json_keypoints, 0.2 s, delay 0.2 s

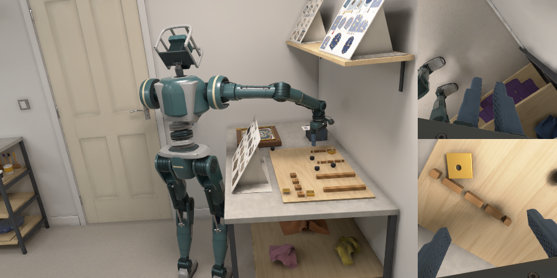R 284 -692 77, 0 2 -100, -93 37 0, 94. L 522 240 82, 0 -1 -100, 84 -55 0, 16. Base. Camera -1557 -881 770, 85 41 -33, 39 -91 -11
{"right": {"points": [283.5, -694.0, 197.1, 337.1, -713.0, 77.0, 230.8, -671.0, 77.3]}, "left": {"points": [522.4, 240.7, 202.2, 537.3, 230.2, 82.3, 507.3, 249.7, 82.2]}, "base": [0.0, 0.0, 0.000]}

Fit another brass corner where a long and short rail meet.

{"right": {"points": [255.9, -754.7, 189.0, 303.3, -787.4, 69.2, 209.0, -722.9, 68.7]}, "left": {"points": [522.5, 240.7, 202.2, 537.3, 230.1, 82.2, 507.4, 249.7, 82.1]}, "base": [0.1, 0.0, 0.000]}
